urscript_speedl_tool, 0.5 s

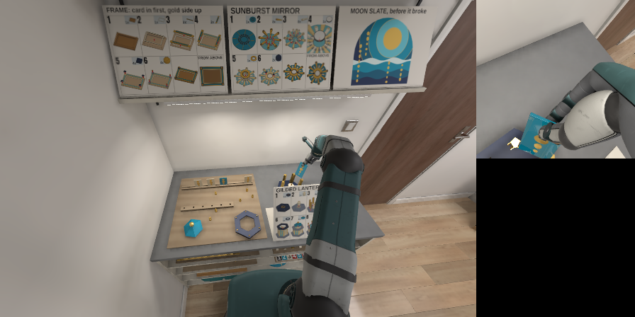R 404 682 688, -44 90 2, 79 38 48, 0, tips 15 40 125, 16 55 126, 7 44 66. Base. Camera 1706, 0 68 74, 100 0 0

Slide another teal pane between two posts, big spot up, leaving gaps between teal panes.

speedl(in_tool([0.002, 0.006, 0.017, 0.00, 0.00, -0.01]), a=5)
rq_move(255)
set_thumb([0.000, 0.000, 0.000])
set_index([0.000, 0.000, 0.000])
set_middle([0.000, 0.000, 0.000])
set_base([0.000, 0.000, 0.000])
